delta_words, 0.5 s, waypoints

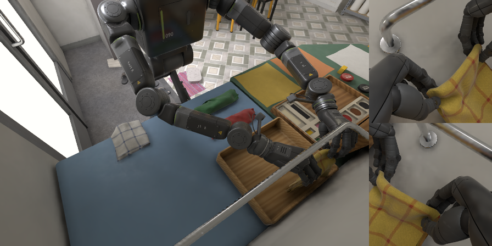R 346 517 178, 62 70 -36, 60 -72 -35, 2, tips 16 40 123, 21 57 125, 4 56 125, -13 52 122, -28 54 109. L 446 518 239, -1 69 -72, 0 72 69, 2, tips 16 -38 124, 21 -54 126, 4 -55 125, -13 -49 122, -28 -51 109. Base. Camera 663, -2 82 57, 100 2 0

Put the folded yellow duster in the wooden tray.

R left 40 down 83 away 66 tipaway 6 cw 3 tipleft 9 close 2t500508497i500493498m500497499r500500500l500500500 L left 40 down 84 away 66 tipaway 11 ccw 5 close 2t500494498i500505498m500500500r500500500l500499500
